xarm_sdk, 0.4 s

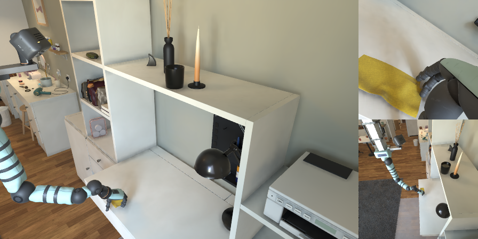R 416 -163 17, 1 8 -100, 100 -8 0, 87, tips 7 -16 121, 25 100 126, 5 71 125, -12 61 121, -31 62 109. Base. Camera -12 -1134 1056, 61 65 -45, 73 -68 0
arm.set_servo_cartesian([416.2, -162.8, 16.9, 180.0, -4.8, 85.2])
arm.set_gripper_position(771)
arm.move_thumb(7.3, -16.2, 120.6)
arm.move_index(25.4, 100.5, 125.9)
arm.move_middle(5.0, 71.4, 125.0)
arm.move_ring(-12.0, 60.6, 121.4)
arm.move_little(-31.1, 61.7, 109.4)
base.move(0.0, 0.0, 0.0)

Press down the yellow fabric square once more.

arm.set_servo_cartesian([416.3, -162.0, 14.0, 179.9, -4.7, 85.2])
arm.set_gripper_position(790)
arm.move_thumb(7.6, -16.2, 120.5)
arm.move_index(25.1, 100.4, 125.9)
arm.move_middle(5.0, 78.8, 125.5)
arm.move_ring(-12.2, 60.5, 121.4)
base.move(-0.1, 0.0, 0.0)
